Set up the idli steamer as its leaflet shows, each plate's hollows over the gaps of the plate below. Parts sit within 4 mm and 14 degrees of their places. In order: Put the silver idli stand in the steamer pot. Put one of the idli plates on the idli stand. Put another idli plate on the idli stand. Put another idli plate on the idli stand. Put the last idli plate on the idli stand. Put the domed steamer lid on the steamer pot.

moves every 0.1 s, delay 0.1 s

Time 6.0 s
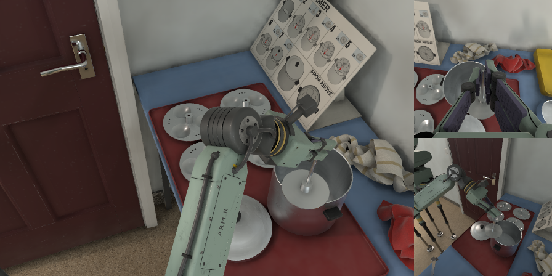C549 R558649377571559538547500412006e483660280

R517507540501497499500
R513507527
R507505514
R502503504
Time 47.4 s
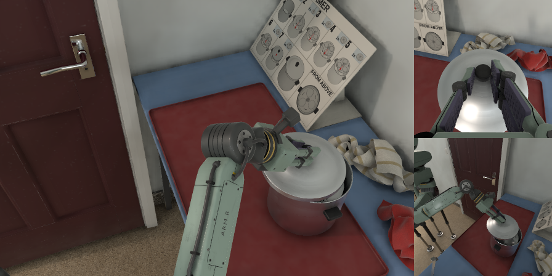C549 R557669389567560544555500416025e486669283

R514501504
R505500501
hold
hold
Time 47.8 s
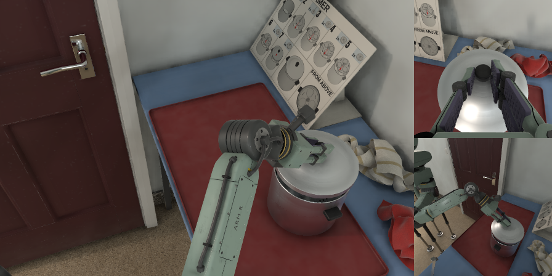C549 R562669390568559544554500416026e488670288

R499508500
R499515499
R499516499
R499514500
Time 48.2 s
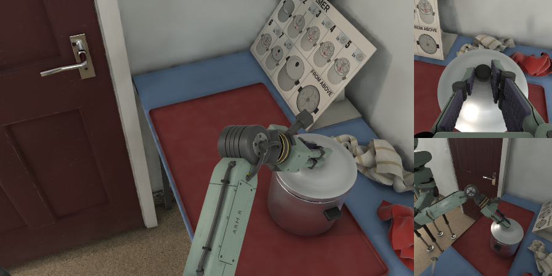C549 R562674390568559543554500416026e487672287

R499511501
R500509500e499503497
R500506499e499500497
hold
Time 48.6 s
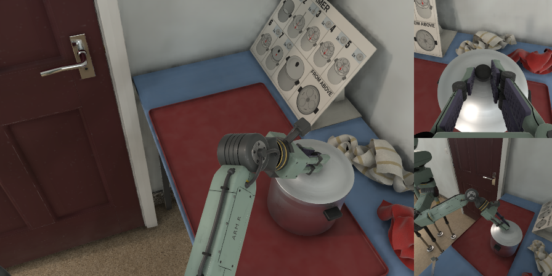C549 R562678390568559544554500416026e487674286

R500501500
hold
R500501500500500501528
R500500500
R500497500
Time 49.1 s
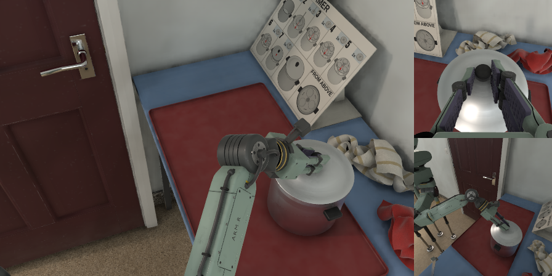C549 R561678390568559544554500416028e487674286

R498489499
R495478497
R491467494
R488461492
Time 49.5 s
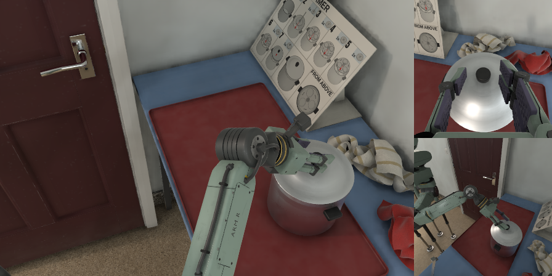C549 R561673390567559544554500416053e487672286

R485460491
R484463490
R487470492e495481496
R491480495
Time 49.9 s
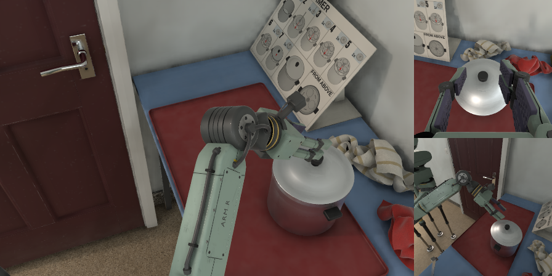C549 R555657386568559544554500416054e486663284

R496489498
hold
hold
R500501500
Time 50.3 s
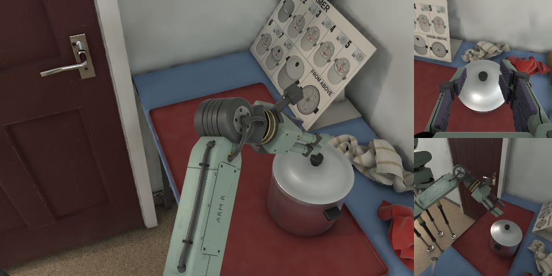C549 R552651384567559544554500416054e485660284

hold
hold
hold
hold
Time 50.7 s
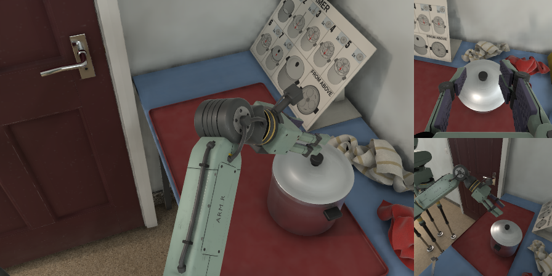C549 R552651384567559544554500416054e485660283

hold
hold
hold
hold
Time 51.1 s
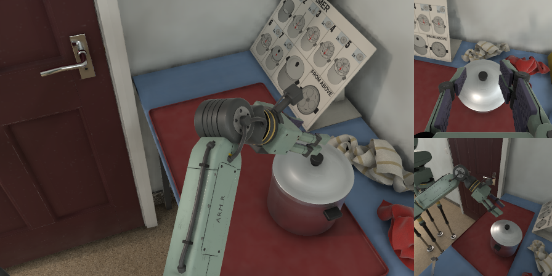C549 R552652384567559544554500416054e485660283

done
